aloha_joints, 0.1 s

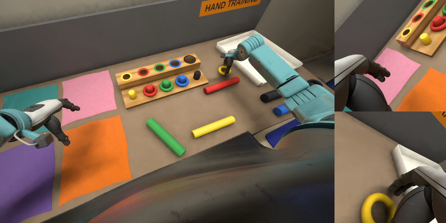R joints 26 52 -12 82 30 -65 41, 526 -539 831, -1 1 -100, 82 -58 -1, 88, tips 15 -5 125, 21 98 125, 4 98 125. L joints 46 57 -44 143 44 -88 52, 399 197 962, 0 0 -100, -97 26 0, 96, tips 15 12 123, 21 -106 124, 4 -106 125. Torso joints 300. Base. Head -22 61. Camera 132 -25 1338, 45 -18 -87, -38 -93 0
[0.803, 0.997, -0.763, 2.500, 0.763, -1.533, 0.915, 1.00, 0.015, 0.012, 0.123, 0.021, -0.106, 0.124, 0.004, -0.106, 0.125, 0.455, 0.907, -0.218, 1.425, 0.527, -1.129, 0.712, 0.92, 0.015, -0.005, 0.125, 0.021, 0.098, 0.125, 0.004, 0.098, 0.125, 0.300, 0.000, 0.000, 0.000, -0.388, 1.063]

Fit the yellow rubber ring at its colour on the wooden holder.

[0.803, 0.997, -0.763, 2.500, 0.763, -1.533, 0.915, 1.00, 0.015, 0.012, 0.123, 0.021, -0.106, 0.124, 0.004, -0.106, 0.125, 0.450, 0.892, -0.224, 1.401, 0.512, -1.100, 0.711, 0.92, 0.015, -0.005, 0.125, 0.021, 0.098, 0.125, 0.004, 0.099, 0.125, 0.300, 0.000, 0.000, 0.000, -0.388, 1.063]
